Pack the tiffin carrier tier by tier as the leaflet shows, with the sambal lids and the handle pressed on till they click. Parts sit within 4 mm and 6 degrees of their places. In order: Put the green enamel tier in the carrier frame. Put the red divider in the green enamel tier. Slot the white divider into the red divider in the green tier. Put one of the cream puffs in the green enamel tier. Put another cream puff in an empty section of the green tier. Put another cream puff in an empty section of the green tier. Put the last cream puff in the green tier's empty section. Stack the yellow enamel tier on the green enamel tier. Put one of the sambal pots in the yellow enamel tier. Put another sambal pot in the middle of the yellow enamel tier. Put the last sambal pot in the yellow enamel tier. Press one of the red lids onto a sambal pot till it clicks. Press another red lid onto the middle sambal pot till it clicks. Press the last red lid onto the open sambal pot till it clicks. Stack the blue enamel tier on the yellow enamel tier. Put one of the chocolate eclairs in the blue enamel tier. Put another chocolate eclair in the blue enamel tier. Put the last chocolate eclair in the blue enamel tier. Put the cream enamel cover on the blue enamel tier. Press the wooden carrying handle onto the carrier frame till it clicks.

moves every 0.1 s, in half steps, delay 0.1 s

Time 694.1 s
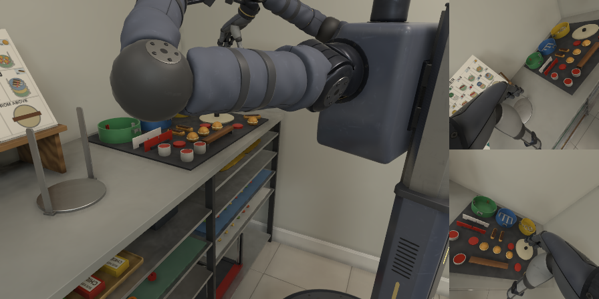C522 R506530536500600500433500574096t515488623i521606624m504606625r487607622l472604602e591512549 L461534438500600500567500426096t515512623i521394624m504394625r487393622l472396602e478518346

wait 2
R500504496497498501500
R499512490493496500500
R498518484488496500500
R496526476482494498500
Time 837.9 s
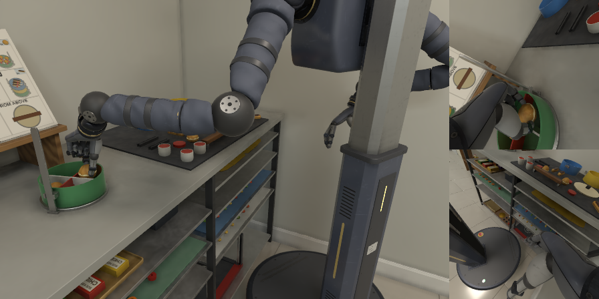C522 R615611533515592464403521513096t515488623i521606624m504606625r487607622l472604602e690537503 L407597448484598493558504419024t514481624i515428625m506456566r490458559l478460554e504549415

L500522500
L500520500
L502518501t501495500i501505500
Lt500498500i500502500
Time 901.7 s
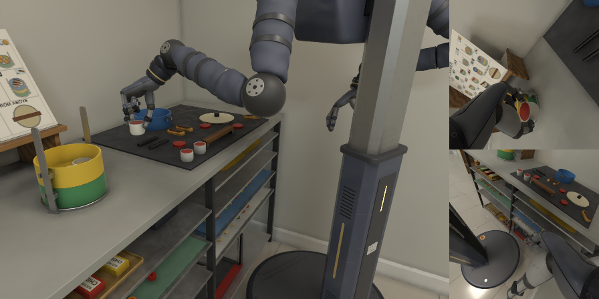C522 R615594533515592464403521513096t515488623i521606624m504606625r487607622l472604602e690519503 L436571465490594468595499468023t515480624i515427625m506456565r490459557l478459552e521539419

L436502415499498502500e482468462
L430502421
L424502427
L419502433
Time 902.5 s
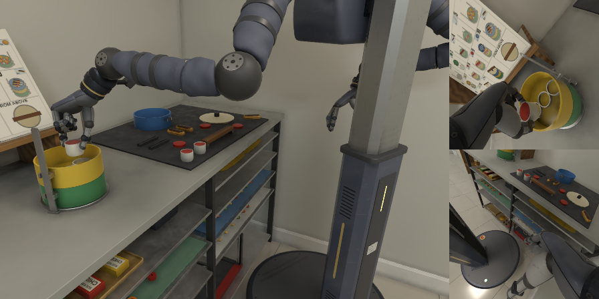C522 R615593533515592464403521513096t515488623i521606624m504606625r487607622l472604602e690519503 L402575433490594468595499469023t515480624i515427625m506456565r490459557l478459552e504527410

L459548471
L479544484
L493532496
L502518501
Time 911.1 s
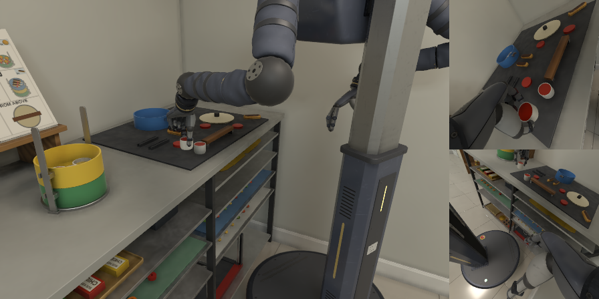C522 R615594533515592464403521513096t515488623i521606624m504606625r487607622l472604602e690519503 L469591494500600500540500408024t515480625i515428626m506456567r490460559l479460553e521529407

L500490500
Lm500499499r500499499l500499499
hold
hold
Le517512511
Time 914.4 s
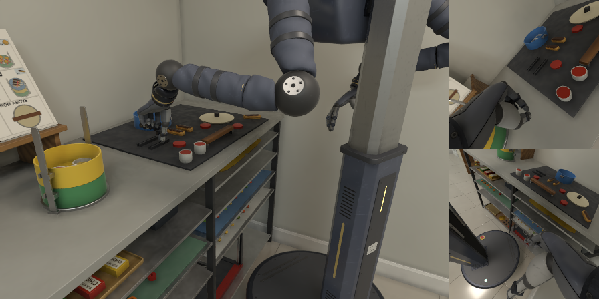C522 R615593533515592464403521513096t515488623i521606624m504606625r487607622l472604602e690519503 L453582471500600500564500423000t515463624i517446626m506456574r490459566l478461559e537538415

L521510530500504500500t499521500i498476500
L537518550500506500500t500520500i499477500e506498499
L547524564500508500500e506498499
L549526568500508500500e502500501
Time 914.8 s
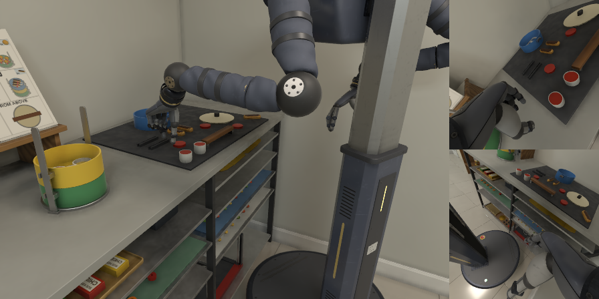C522 R615593533515592464403521513096t515488623i521606624m504606625r487607622l472604602e690519503 L459585479500600500562500422030t515484625i515422626m506456574r490459566l478461559e538538416

L545524563500506500500e501504506
L533516548500504500500e496500500
L523510531502504501500e490496493
L512506515e489496491
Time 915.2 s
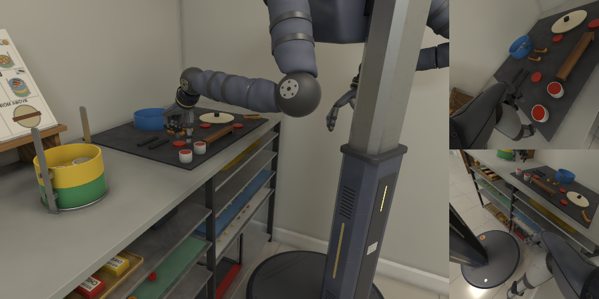C522 R615593533515592464403521513096t515488623i521606624m504606625r487607622l472604602e690519503 L467589491500600500559500419035t515487625i515419626m506456574r490459566l478461559e538538417

Le495498497
L500500500
hold
hold
L498516499
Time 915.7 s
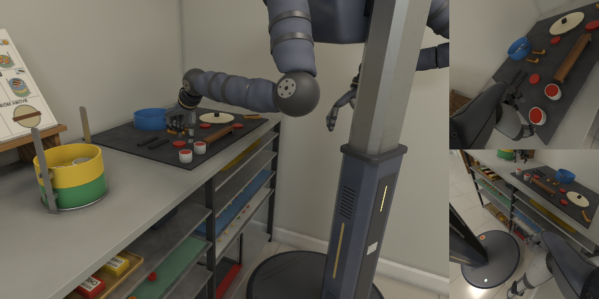C522 R615594533515592464403521513096t515488623i521606624m504606625r487607622l472604602e690519503 L468590492500600500558500419035t515487625i515419626m506456574r490459566l478461559e537538416

L498534499498500499500
L500548500
L499552502
L500546500
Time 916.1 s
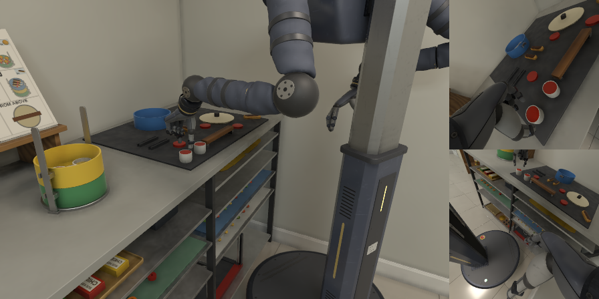C522 R615593533515592464403521513096t515488623i521606624m504606625r487607622l472604602e690519503 L468598492500600500558499419035t515487625i515419626m506456574r490459566l478461559e537539417

L500532500
L500516500
L500506500
hold
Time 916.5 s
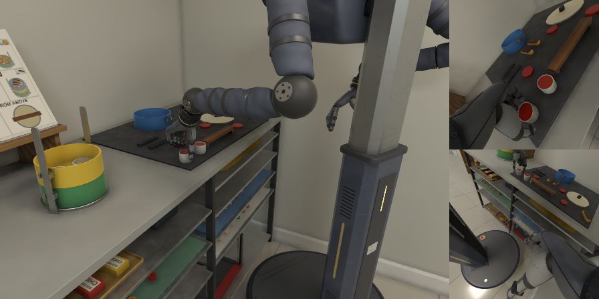C522 R615593533515592464403521513096t515488623i521606624m504606625r487607622l472604602e690519503 L468604492500600500558500419035t515487625i515419626m506456574r490459566l478461559e537540418

Lt500494500i500504500
Lt500493500i500505500
Li500505500
Lt500496500i500506500
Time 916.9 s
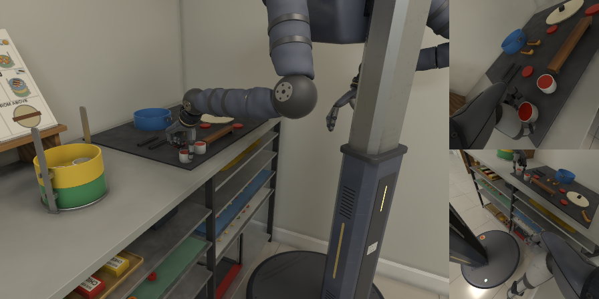C522 R615594533515592464403521513096t515488623i521606624m504606625r487607622l472604602e690519503 L468604492500600500558500419027t515482625i515423626m506456574r490459566l478461559e537540418

Lt500496500i500507500
Lt500496500i500507500
Lt500497499i500504499
Lt500493498i501508498m500500497r500500498l501500498
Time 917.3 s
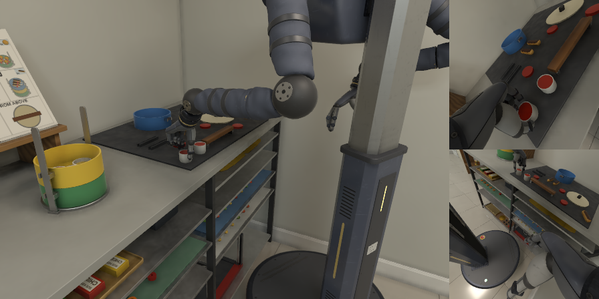C522 R615594533515592464403521513096t515488623i521606624m504606625r487607622l472604602e690519503 L468604492500600500558500419024t515480625i515427626m506456574r490459566l478461559e537540418

L500498500r500500497
L500488500t501491499i501508499m500500497l501500497
L500478500m500500497r500500497
L500466500m500500497r500500497l500500498
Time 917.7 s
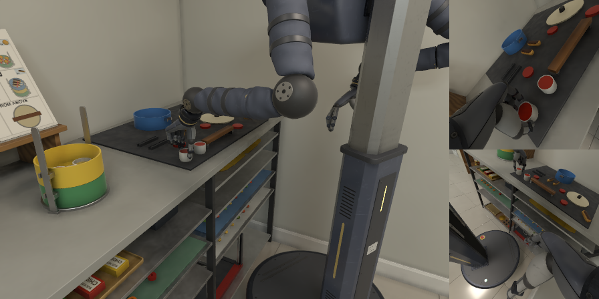C522 R615593533515592464403521513096t515488623i521606624m504606625r487607622l472604602e690519503 L468602492500600500558500419023t515480624i515427626m506456570r490459563l479461556e537539418

L500458500t500492499m500500497l500500498
L500456500i501509498m500500497r499500497l500499498
L500460500
L500470500m500500497r500499498l500499498
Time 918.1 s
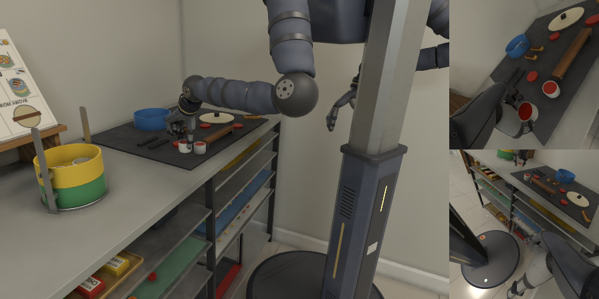C522 R615594533515592464403521513096t515488623i521606624m504606625r487607622l472604602e690519503 L468593492500600500558500419023t515480625i515428626m506456567r490460559l479460554e537538416

L500480500
L500490500
Lm500499499r500499499l500499499
hold
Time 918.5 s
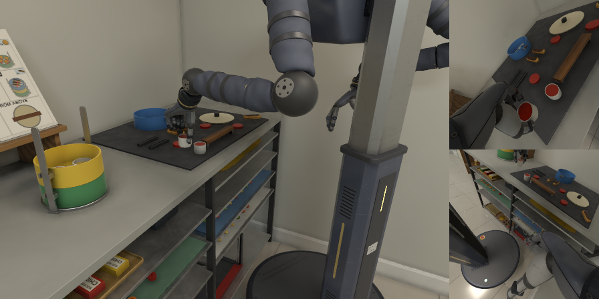C522 R615594533515592464403521513096t515488623i521606624m504606625r487607622l472604602e690519503 L468590492500600500558500419023t515480625i515428625m506455564r490458558l478459552e536538415

hold
L490494486500496500500
L481490471500492500500
L471484453500488500500e505488484
L461480439500482500500
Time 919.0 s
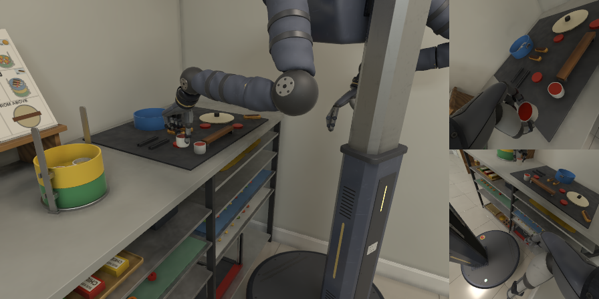C522 R615594533515592464403521513096t515488623i521606624m504606625r487607622l472604602e690519503 L465589488500600500561500421023t515480625i515428625m506455564r490458557l478459552e537536413

L450476430500478500500
L443474423500476500500
L437470421500476500500
L436470423500474500500
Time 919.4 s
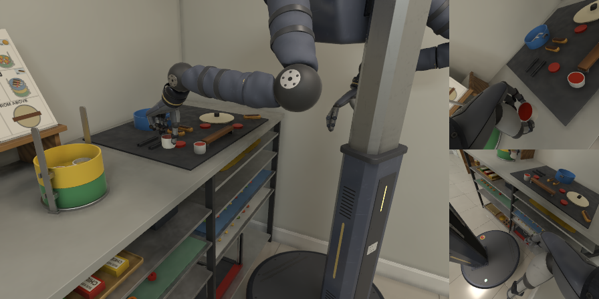C522 R615594533515592464403521513096t515488623i521606624m504606625r487607622l472604602e690519503 L454583473500600500573500432023t515480625i515428625m506455564r490458557l478459552e535532408

L432470425500474500500
L429470430500474500500
L423470436499474502500
L418470442499474502500
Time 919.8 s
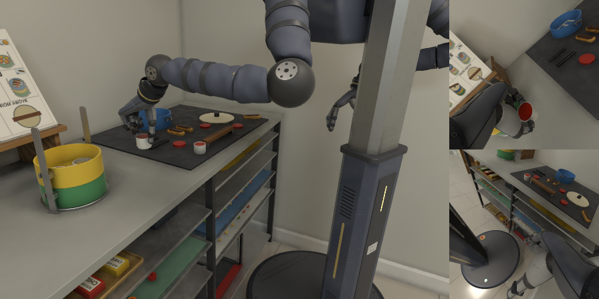C522 R615593533515592464403521513096t515488623i521606624m504606625r487607622l472604602e690519503 L439577457501600501585500447023t515480625i515428625m506455564r490458557l478459552e528530406

L411470450499474502500
L407470459500474500500
L404476469500474500500
L401486472497476501500
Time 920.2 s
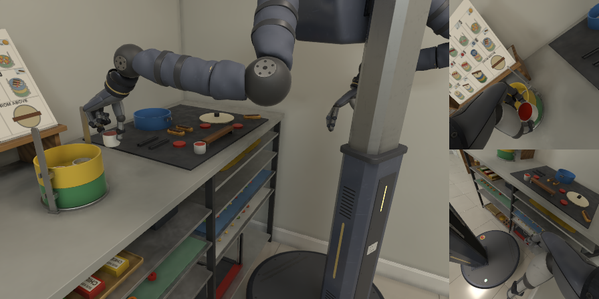C522 R615593533515592464403521513096t515488623i521606624m504606625r487607622l472604602e690519503 L420571447500600501593500464023t515480625i515428625m506455564r490458557l478459552e514530409

L405510477497478501500
L416534479499480502500
L442554486499484502500
L469562492
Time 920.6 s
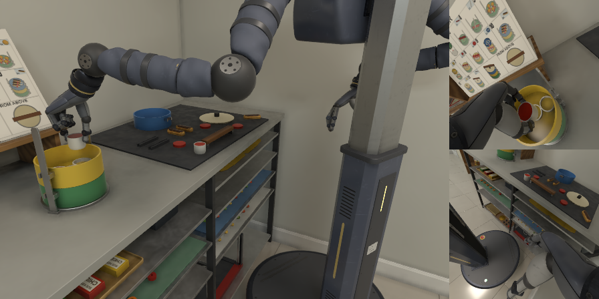C522 R615593533515592464403521513096t515488623i521606624m504606625r487607622l472604602e690519503 L403573442500600501598500478023t515480625i515428625m506455564r490458557l478459552e502529413

L489552498499496502500
L500534500
L502518501
hold
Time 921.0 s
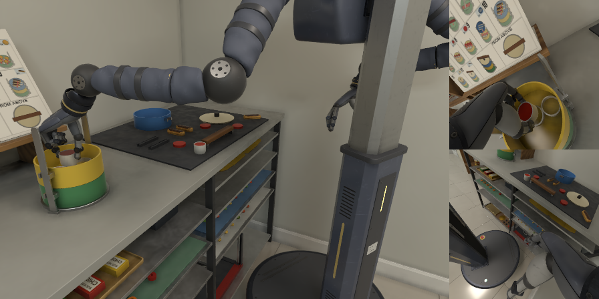C522 R615593533515592464403521513096t515488623i521606624m504606625r487607622l472604602e690519503 L399584441500600501598500483023t515480625i515428625m506455564r490458557l478459552e500532418

hold
hold
hold
L503504499
L503508499
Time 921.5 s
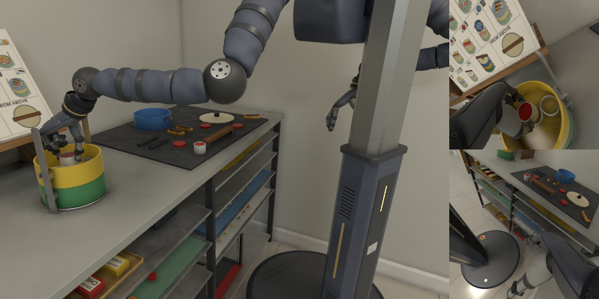C522 R615593533515592464403521513096t515488623i521606624m504606625r487607622l472604602e690519503 L398584441500600500598500482023t515480625i515428625m506455564r490458557l478459552e500532418

L503510499
L500508500t501492499i500508499
L500508500
L499508502
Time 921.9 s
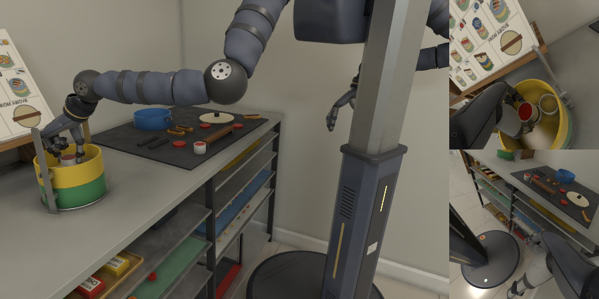C522 R615593533515592464403521513096t515488623i521606624m504606625r487607622l472604602e690519503 L399586441500600500598500482023t515480625i515428626m506455564r490458557l478459552e500532418

L502510501
L502508501
L500508500
L500506500
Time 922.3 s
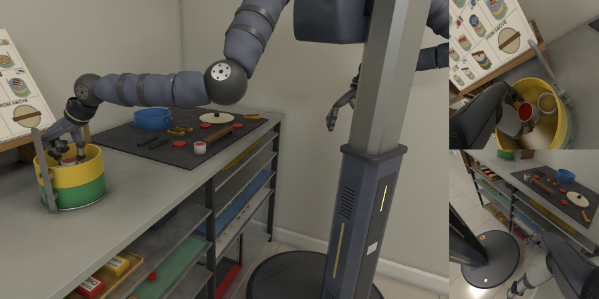C522 R615593533515592464403521513096t515488623i521606624m504606625r487607622l472604602e690519503 L399588441500600500598500482023t515480625i514428626m506455564r490458557l478459552e500533419

L500504500
L500502500
hold
hold
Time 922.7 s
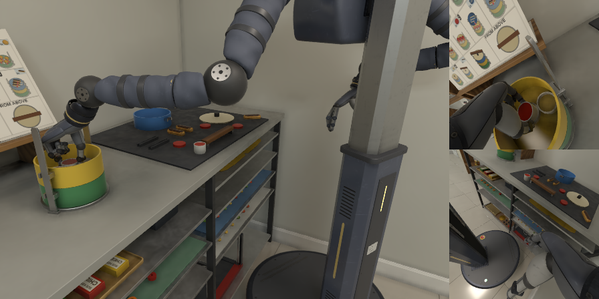C522 R615594533515592464403521513096t515488623i521606624m504606625r487607622l472604602e690519503 L399589441500600500598500482024t515480625i514428626m506455564r490458557l478459552e500533419

Lt500496499i501504499
Lt500501500i500501500
Lt500502500i500498500
Lt500503500i500497500
Lt500503500i500496500
Lt500503500i500495500m500501503r500500502l500501501
Lt500501500i500497500m500501505l501502503
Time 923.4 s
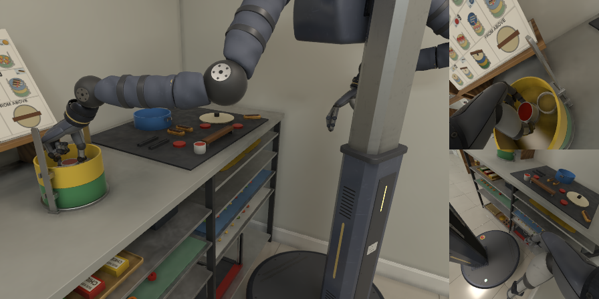C522 R615594533515592464403521513096t515488623i521606624m504606625r487607622l472604602e690519503 L399589441500600500598500482029t515484625i514424626m506455564r490458558l478459552e500533419

Lm500501507r500503504l501502506
L500490500500502500500t500503500i501497500m500500506r500503504
L502474501m500500505r500502503
L511454505500504500500r500500502l500500502
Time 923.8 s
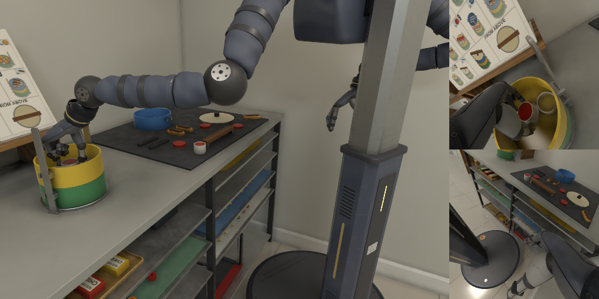C522 R615593533515592464403521513096t515488623i521606624m504606625r487607622l472604602e690519503 L399588441500600500598500482033t515486625i515420626m506456572r490461562l479461557e500532418

L527438510500506500500r500500502
L549438520500512500500
L575452532501520498500r500499502l500500501
L592474538504526498500
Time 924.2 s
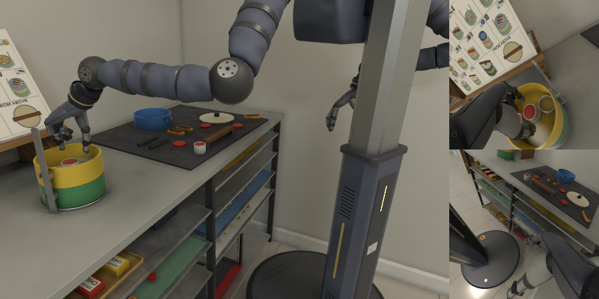C522 R615594533515592464403521513096t515488623i521606624m504606625r487607622l472604602e690519503 L406576444499600500597501475035t515487625i515419626m506456574r491461565l479461559e508531412

L600496541504528498500
L600510544504528498500
L600518548504530498500
L594522554504530498500
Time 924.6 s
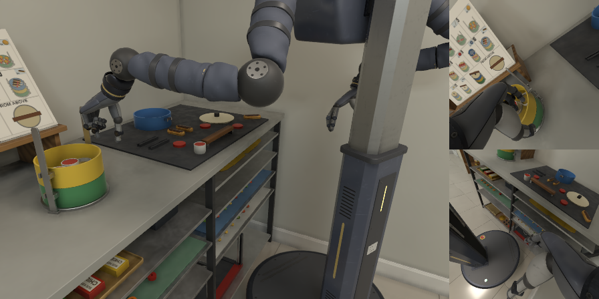C522 R615593533515592464403521513096t515488623i521606624m504606625r487607622l472604602e690519503 L427575453500600502590501456035t515487625i515419626m506456574r491460566l479461560e523531408

L589524562504530498500
L584522569502528497500
L579522573502528497500
L576522578505530496500e520510510
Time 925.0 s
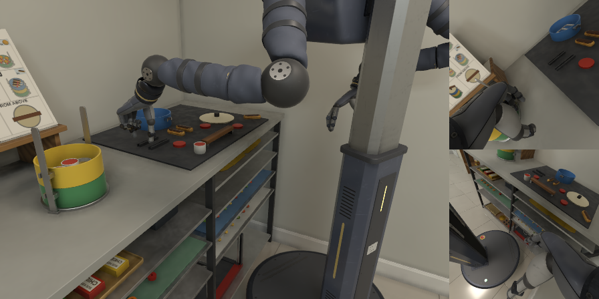C522 R615593533515592464403521513096t515488623i521606624m504606625r487607622l472604602e690519503 L446580467502600503578500438035t515487625i515419626m506456574r491460566l479461560e531531407

L571522582505530496500
L567520584502528497500
L564520585501528498500
L563520586502528497500
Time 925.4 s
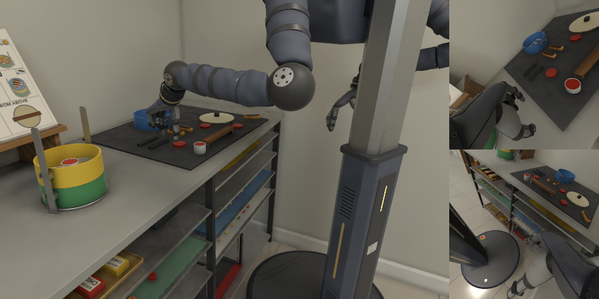C522 R615593533515592464403521513096t515488623i521606624m504606625r487607622l472604602e690519503 L460584482505600504565500424035t515487625i515419626m506456574r491460566l479461560e533533410

L561520590502528497500
L554518582502526497500
L544516572502522497500
L535512556501518498500e492520531
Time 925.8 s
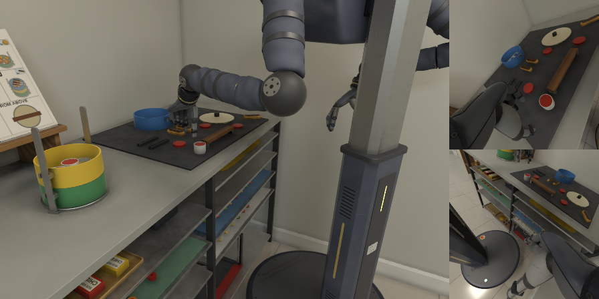C522 R615593533515592464403521513096t515488623i521606624m504606625r487607622l472604602e690519503 L473588501508600504549500413035t515487625i515419626m506456574r491460566l479461560e530538415

L524508540501512498500
L515506524501506498500
hold
L502500501
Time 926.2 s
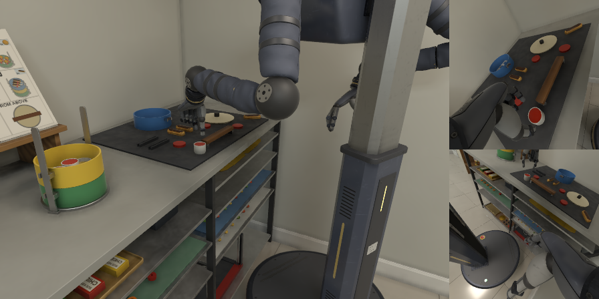C522 R615594533515592464403521513096t515488623i521606624m504606625r487607622l472604602e690519503 L479590510509600504540500408035t515487625i515419626m506456574r491460566l479461560e528541421

hold
hold
hold
L500516500
L500534500
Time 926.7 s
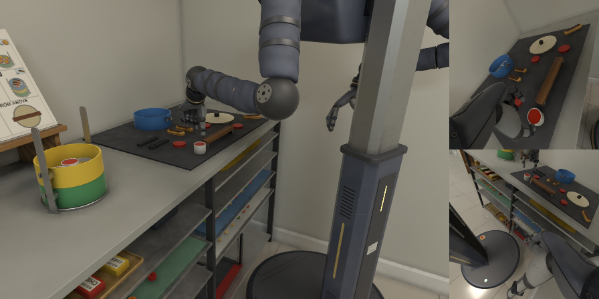C522 R615594533515592464403521513096t515488623i521606624m504606625r487607622l472604602e690519503 L479590510509599504540500408035t515487625i515419626m506456574r491460566l479461560e528541421

L499548502502502501500
L497554501
L498546499500500500500
L500532500
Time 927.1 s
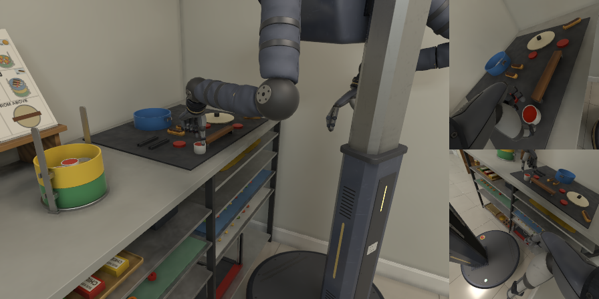C522 R615593533515592464403521513096t515488623i521606624m504606625r487607622l472604602e690519503 L478601510509599504539500408035t515487625i515419626m506456574r491460566l479461560e528542422

L502516501
hold
hold
Lt500496500i500504500
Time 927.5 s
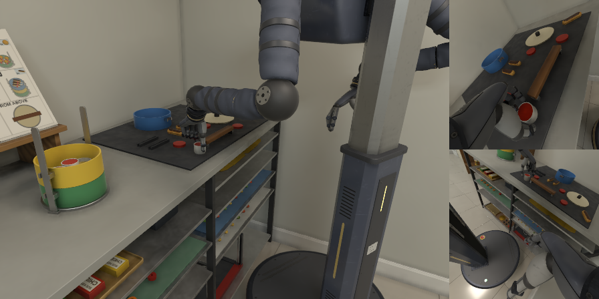C522 R615594533515592464403521513096t515488623i521606624m504606625r487607622l472604602e690519503 L479604510509599504539500408035t515487625i515419626m506456574r491460566l479461560e529543423

Lt500495500i500505500
Li500505500
Lt500496500i500506500
Lt500496500i500506500
Lt500496500i500506500
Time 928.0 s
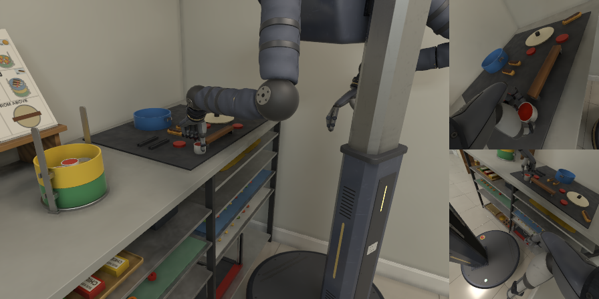C522 R615594533515592464403521513096t515488623i521606624m504606625r487607622l472604602e690519503 L479604510509599504539500408026t515482625i515426626m506456574r491460566l479461560e529543423

Lt500499500i500502500
Lt500495499i500506499m500500499r500500499l500500499
Lt500493498i500508498m500500497r500500497l501500497
L498490499t501491498i501509498
L498478499m500500497r500500497l501500497
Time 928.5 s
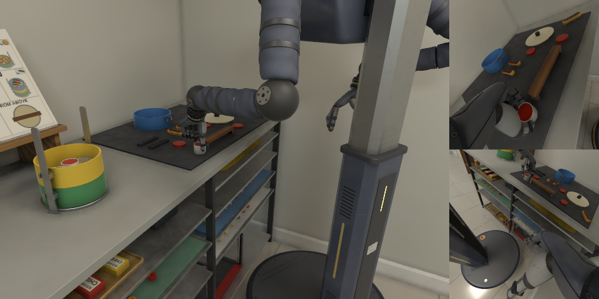C522 R615594533515592464403521513096t515488623i521606624m504606625r487607622l472604602e690519503 L479604510509599504539500408024t515481624i515429625m507456572r491460564l479461558e529543423

L500464500t500491499m500500497r500500497
L500458500m500500497l500500498
L500456500m500500497r499500497l500500498
L500460500
